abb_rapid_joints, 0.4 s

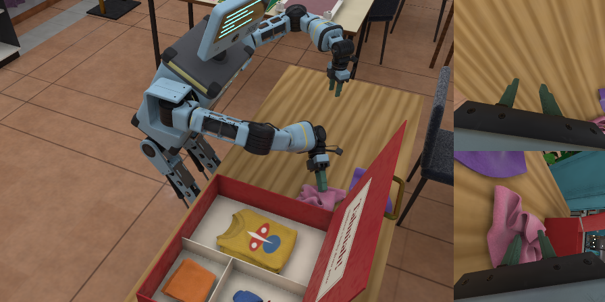R joints 117 2 -115 70 -126 100 38, 634 -132 850, 45 -68 -58, 33 -47 82, 34. L joints 142 55 -111 96 -77 87 83, 527 344 972, 0 0 -100, 71 -71 0, 43. Torso joints 384. Base. Camera 793 -1297 2056, -32 67 -67, 90 44 0
T_ROB_R: MoveAbsJ [117.0,2.2,-115.2,70.1,-126.5,99.9,38.4], vmax, fine, tool0;
T_ROB_R: g_MoveTo 33.5;
T_ROB_L: MoveAbsJ [142.2,55.4,-111.5,96.3,-77.5,86.8,83.1], vmax, fine, tool0;
T_ROB_L: g_MoveTo 42.6;
Set_torso [384.5];
Set_base [0.0,0.0,0.0];

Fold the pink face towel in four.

T_ROB_R: MoveAbsJ [117.1,3.6,-115.7,69.3,-127.1,98.0,37.0], vmax, fine, tool0;
Set_base [0.0,-0.1,0.0];
